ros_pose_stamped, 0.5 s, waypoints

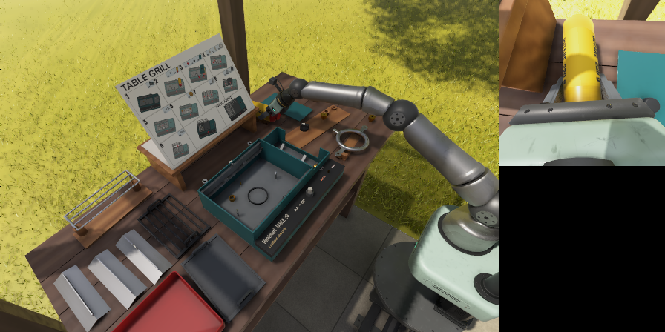R 893 37 34, 67 12 -73, 18 -98 0, 64. Base. Camera 259 778 775, 48 -46 -75, -74 -66 -7
pose: {position: {x: 0.8926, y: 0.0370, z: 0.0344}, orientation: {x: -0.927, y: -0.081, z: -0.365, w: 0.033}}
gripper: {position: 0.0643}
base: {forward: 0.0000, left: 0.0000, turn_left: 0.000}

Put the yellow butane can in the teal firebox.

pose: {position: {x: 0.8894, y: 0.0365, z: 0.0469}, orientation: {x: -0.927, y: -0.080, z: -0.365, w: 0.032}}
gripper: {position: 0.0543}
base: {forward: 0.0000, left: 0.0002, turn_left: 0.000}
